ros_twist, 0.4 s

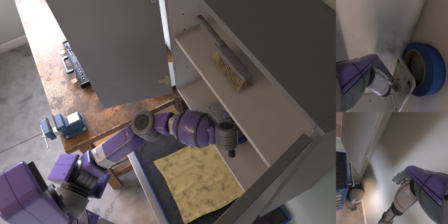R 362 -192 210, 0 0 -100, 100 0 0, 96, tips 15 -12 123, 21 106 124, 4 106 125, -13 107 122. L 501 553 57, -52 50 -69, -65 -75 -5, 0, tips 15 -37 124, 16 -54 126, 7 -45 63, -10 -43 56. Camera 562 -25 1009, -24 46 -85, 94 31 -10

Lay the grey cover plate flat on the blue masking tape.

right_twist: {linear: {x: 0.000, y: 0.000, z: 0.000}, angular: {x: 0.00, y: 0.00, z: 0.00}}
right_gripper: {position: 0.096}
right_thumb: {thumb_x: 0.000, thumb_y: 0.000, thumb_z: 0.000}
right_index: {index_x: 0.000, index_y: 0.000, index_z: 0.000}
right_middle: {middle_x: 0.000, middle_y: 0.000, middle_z: 0.000}
right_ring: {ring_x: 0.000, ring_y: 0.000, ring_z: 0.000}
left_twist: {linear: {x: 0.093, y: -0.082, z: -0.005}, angular: {x: 0.00, y: 0.00, z: -0.33}}
left_gripper: {position: 0.000}
left_thumb: {thumb_x: 0.000, thumb_y: 0.000, thumb_z: 0.000}
left_index: {index_x: 0.000, index_y: 0.000, index_z: 0.000}
left_middle: {middle_x: 0.000, middle_y: 0.000, middle_z: 0.000}
left_ring: {ring_x: 0.000, ring_y: 0.000, ring_z: 0.000}
